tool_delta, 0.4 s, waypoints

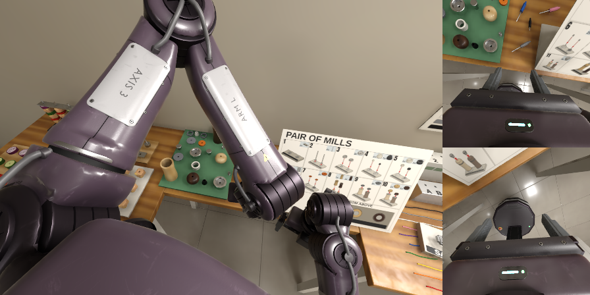R 223 586 155, 0 100 0, 84 0 -55, 110. L 80 524 267, 6 88 48, 99 0 -13, 62. Base. Head 33 49. Camera 677, 0 76 65, 100 0 0

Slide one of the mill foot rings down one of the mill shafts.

R501501500500500500500 L500502500500500500500 B490522539
